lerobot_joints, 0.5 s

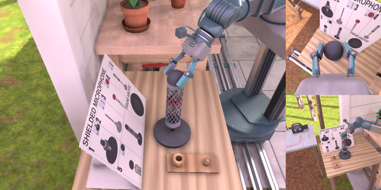R joints -30 102 85 87 -12 -60 -162, 738 347 303, 66 17 -73, 24 -97 -1, 57. Torso joints 588. Camera 975 859 794, -17 -68 -71, -96 29 -4
{"j1.pos": -29.8, "j2.pos": 101.9, "j3.pos": 85.3, "j4.pos": 86.6, "j5.pos": -11.9, "j6.pos": -60.0, "j7.pos": -161.9, "grip.pos": 59, "t1.pos": 588.1}

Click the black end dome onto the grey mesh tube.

{"j1.pos": -29.9, "j2.pos": 102.1, "j3.pos": 85.4, "j4.pos": 86.6, "j5.pos": -11.9, "j6.pos": -60.4, "j7.pos": -161.9, "grip.pos": 88, "t1.pos": 588.5}
